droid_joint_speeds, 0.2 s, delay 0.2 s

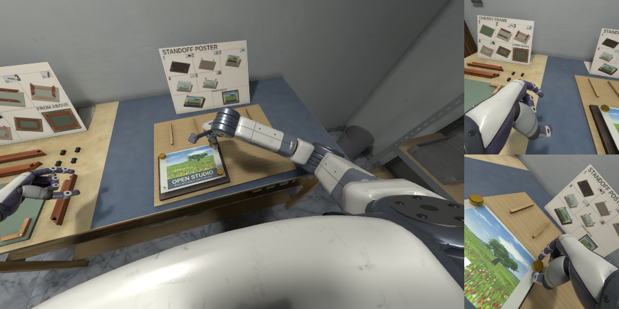R joints 44 26 -57 110 26 -84 46, 533 -42 68, 0 0 -100, 96 28 0, 17, tips 16 24 125, 17 66 126, 6 45 69, -10 42 62, -21 41 56. L joints 29 111 -63 125 9 -5 136, 428 401 150, 28 -58 -77, -90 -44 0, 38, tips 11 -9 124, 21 -88 125, 5 -36 72, -9 -34 63, -20 -35 59. Torso joints 705. Base. Head -15 56. Camera 118 -18 584, 54 -14 -83, -26 -97 0

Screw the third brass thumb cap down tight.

[0.00, 0.00, 0.00, 0.00, 0.00, 0.00, 0.00, 0.95, 0.004, 0.024, -0.002, 0.002, -0.022, -0.002, 0.000, 0.000, 0.000, 0.000, 0.000, 0.000, 0.000, 0.000, 0.000, 0.00, 0.00, 0.00, 0.00, 0.00, 0.00, 0.00, 0.61, 0.000, 0.000, 0.000, 0.000, 0.000, 0.000, 0.000, 0.000, 0.000, 0.000, 0.000, 0.000, 0.000, 0.000, 0.000, 0.000, 0.000, 0.000, 0.00, 0.00, 0.00]
